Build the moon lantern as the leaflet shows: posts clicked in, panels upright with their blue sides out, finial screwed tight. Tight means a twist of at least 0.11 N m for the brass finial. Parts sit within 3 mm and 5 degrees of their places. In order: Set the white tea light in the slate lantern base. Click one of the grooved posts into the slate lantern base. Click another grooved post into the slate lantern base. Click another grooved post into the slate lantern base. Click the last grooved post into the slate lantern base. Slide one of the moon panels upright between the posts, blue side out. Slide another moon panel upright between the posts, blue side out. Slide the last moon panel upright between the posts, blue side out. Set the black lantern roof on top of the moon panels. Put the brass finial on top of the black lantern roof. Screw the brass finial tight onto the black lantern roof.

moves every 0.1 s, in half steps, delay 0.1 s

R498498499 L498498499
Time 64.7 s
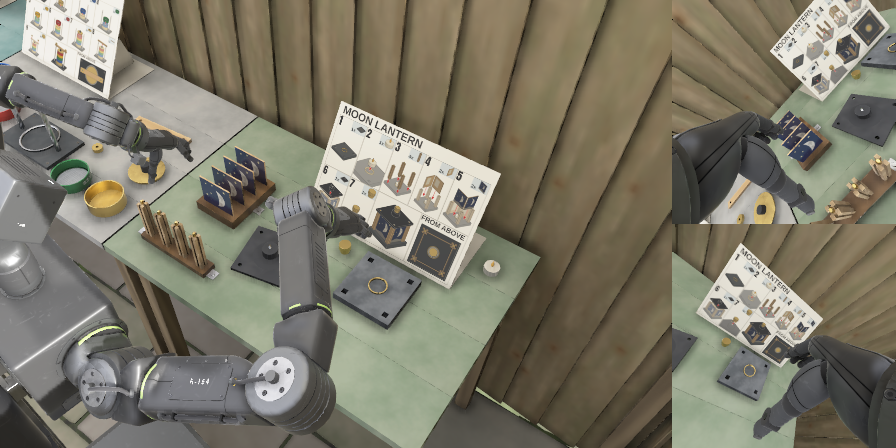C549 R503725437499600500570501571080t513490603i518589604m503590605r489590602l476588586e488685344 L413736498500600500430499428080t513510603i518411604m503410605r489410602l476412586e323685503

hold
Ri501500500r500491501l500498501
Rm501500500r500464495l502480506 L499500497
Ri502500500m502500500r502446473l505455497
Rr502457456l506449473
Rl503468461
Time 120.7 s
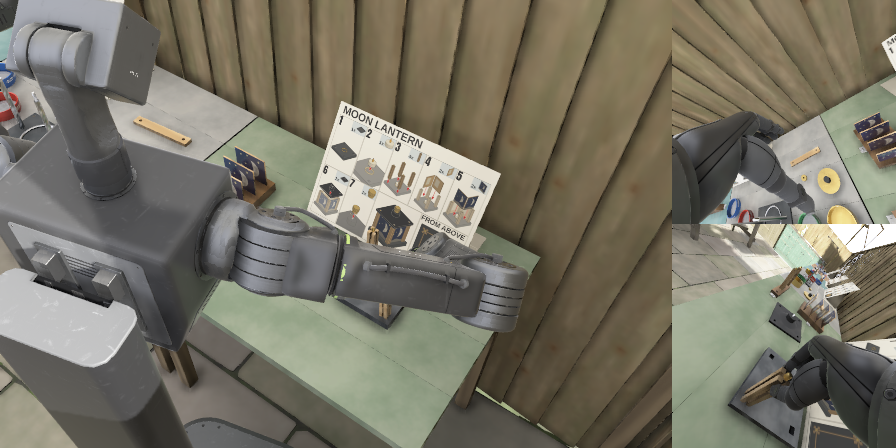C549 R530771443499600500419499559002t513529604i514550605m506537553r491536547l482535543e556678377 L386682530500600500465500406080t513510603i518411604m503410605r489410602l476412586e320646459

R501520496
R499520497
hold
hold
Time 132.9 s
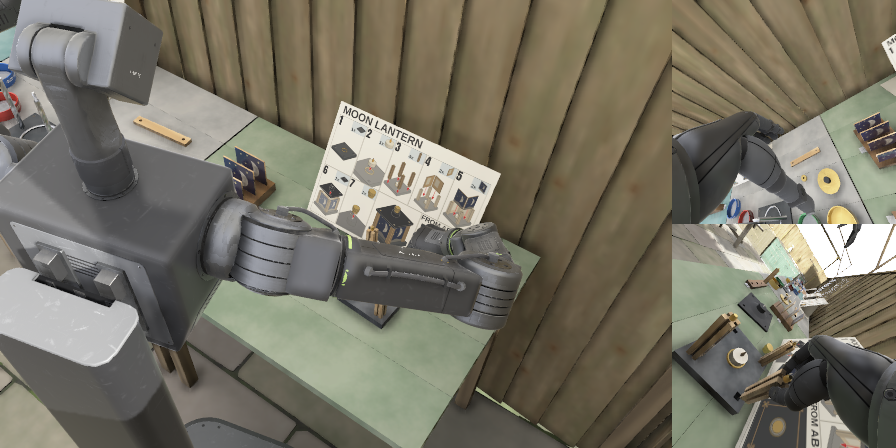C549 R548766459495597524419482555006t513526604i513552605m505538553r491535547l482535543e554682382 L386682530500600500465500406080t513510603i518411604m503410605r489410602l476412586e320646459

hold
hold
hold
hold
hold
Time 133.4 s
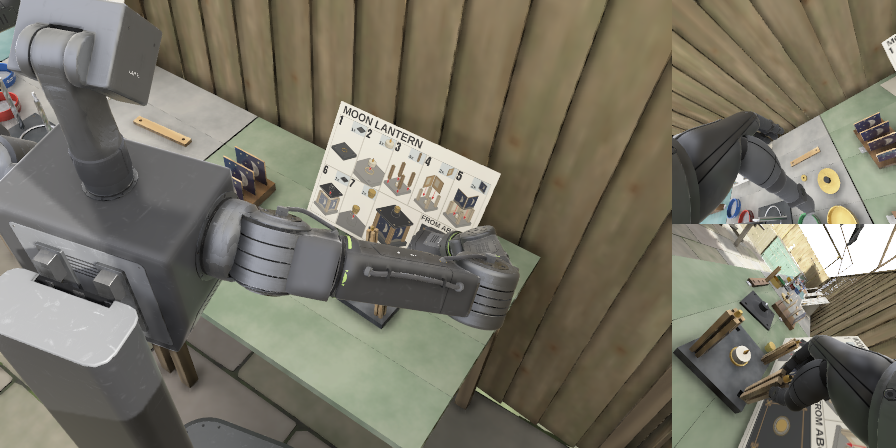C549 R548767459496597524419483556006t513526604i513552605m505538553r491535547l482535543e554683382 L386682530500600500465500406080t513510603i518411604m503410605r489410602l476412586e320646459

R499498497
hold
R497498497
R496498499
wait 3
R491504495503506499500e498508489
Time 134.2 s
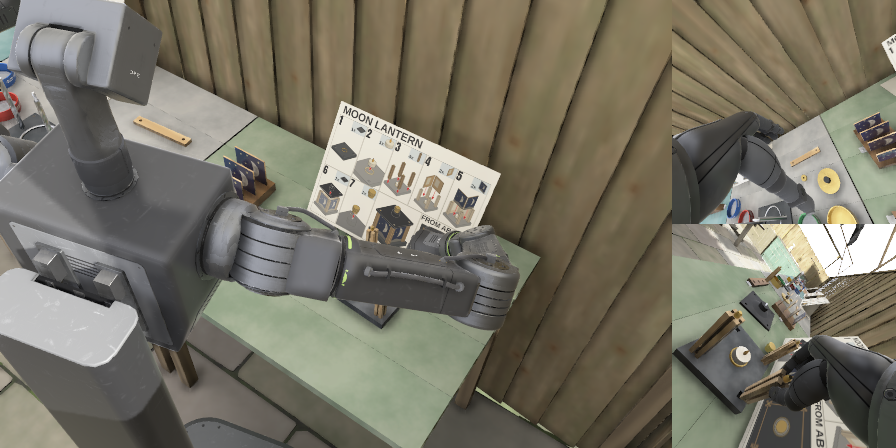C549 R548767459496597524419483556006t513526604i513552605m505538553r491535547l482535543e554683382 L386682530500600500465500406080t513510603i518411604m503410605r489410602l476412586e320646459

R485508493504512499500e496512480
R486508491503512499500e496510480
R492506493e498508489
R496504492
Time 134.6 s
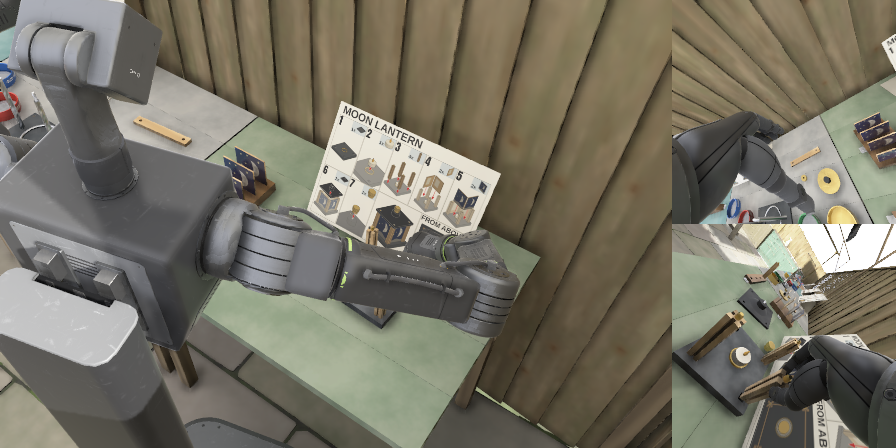C549 R546768458498597526422482560006t513526604i513552605m505538553r491535547l482535543e554684379 L386682530500600500465500406080t513510603i518411604m503410605r489410602l476412586e320646459

R499504491
hold
R499502496496500499500
R497500508486500497500
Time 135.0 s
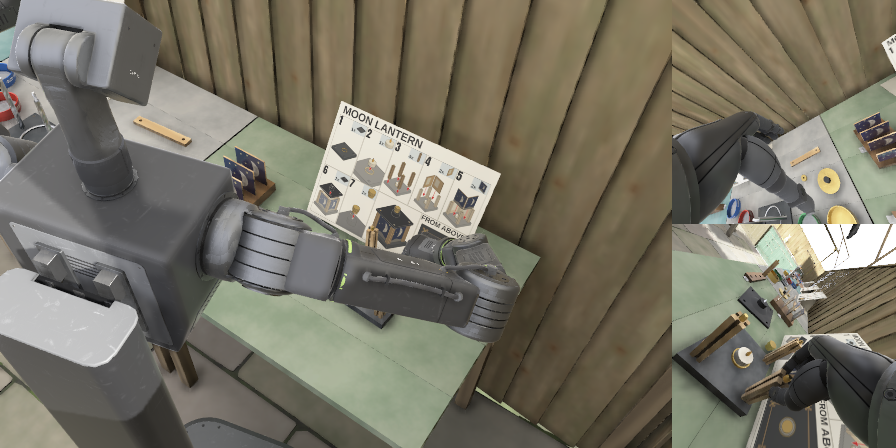C549 R546769457498597526422483560006t513526604i513552605m505538553r491535547l482535543e554684378 L386682530500600500465500406080t513510603i518411604m503410605r489410602l476412586e320646459

R497500522473500497500
R497500535468500495500
R495500539468500495500
R496502530476500496500
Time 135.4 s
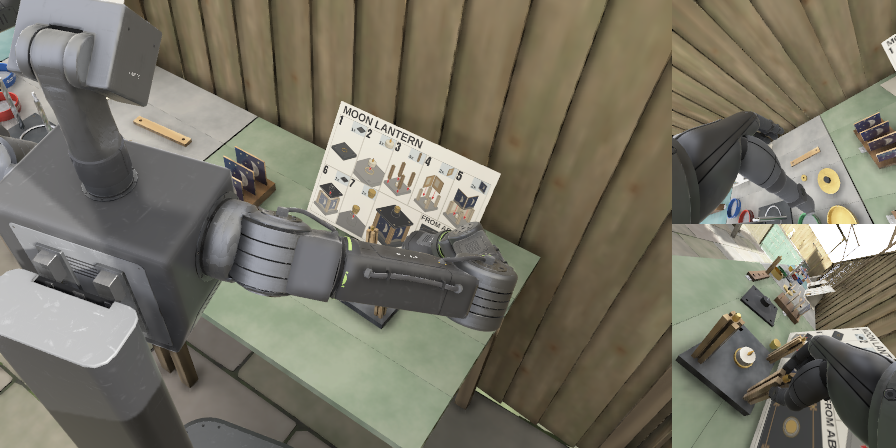C549 R545770462500600509422494562006t513526604i513552605m505538553r491535547l482535543e553684387 L386682530500600500465500406080t513510603i518411604m503410605r489410602l476412586e320646459

R497504520484500497500
R499504508
R499502502
hold
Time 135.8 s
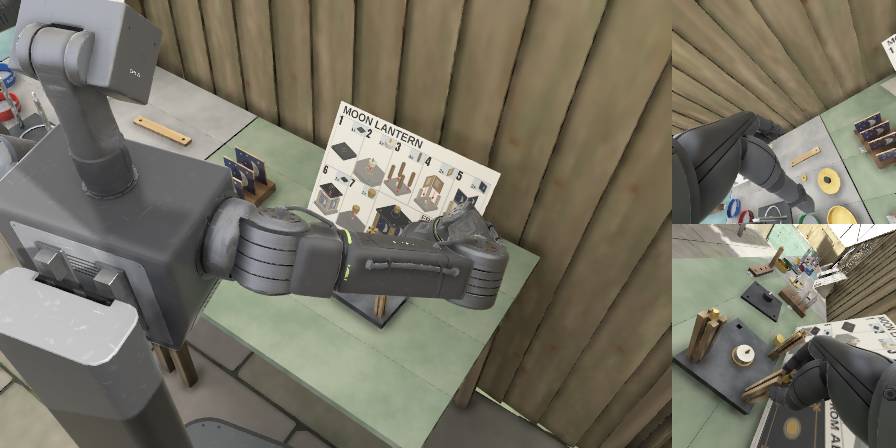C549 R545770464501600502422499562006t513526604i513552605m505538553r491535547l482535543e553684392 L386682530500600500465500406080t513510603i518411604m503410605r489410602l476412586e320646459

hold
hold
Rt500514495r500501499
hold
R499498497
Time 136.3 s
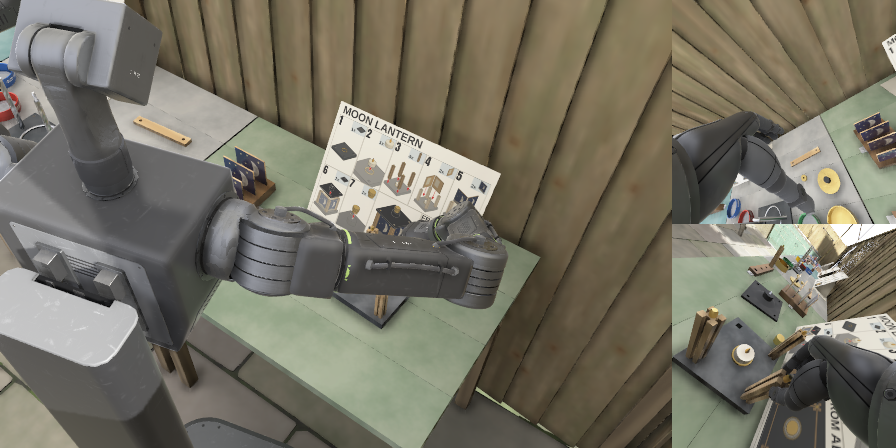C549 R545771464501600502422499562006t513526604i513552605m505538553r491536547l482535543e552684392 L386682530500600500465500406080t513510603i518411604m503410605r489410602l476412586e320646459

hold
hold
R499498497500502500500t502522491i504478490m500500501r500500501l500500501
R499498497498504499500t504532484i507469483
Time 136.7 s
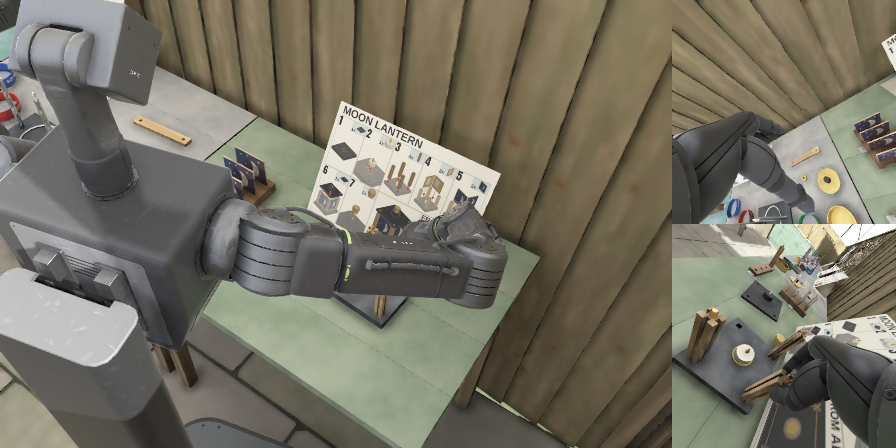C549 R545770464501600502422499562006t513526604i513552605m505538553r491536547l482535543e552684392 L386682530500600500465500406080t513510603i518411604m503410605r489410602l476412586e320646459

R499500497i506468482
R501502498t504530486i506471485r500500499
R501506498500502500500t503522491i504478490m500501499l500500499
R499508497t502514495i503485494r500501499
